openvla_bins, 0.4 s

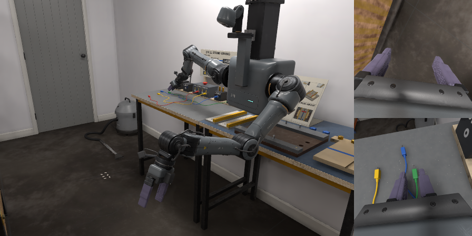R -55 -258 2259, -50 41 76, 76 -21 61, 28. L -87 280 868, -32 95 4, 45 12 89, 94. Base. Camera 527, 0 -95 -32

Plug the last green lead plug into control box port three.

122 141 143 128 129 128 76 128 128 128 128 128 128 255 128 128 128
